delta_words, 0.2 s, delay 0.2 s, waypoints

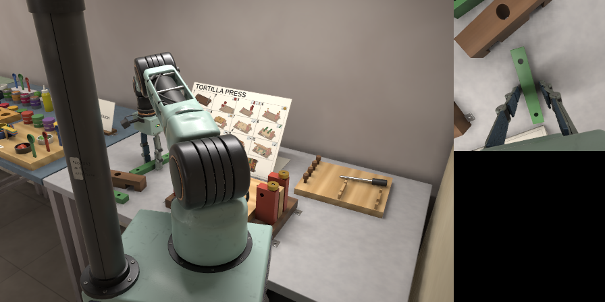R -266 626 1147, 0 100 0, -77 0 64, 51. Base. Camera 1500, 0 45 89, 100 0 0

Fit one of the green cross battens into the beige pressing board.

R right 0 tipaway 0 close 40 B500500500
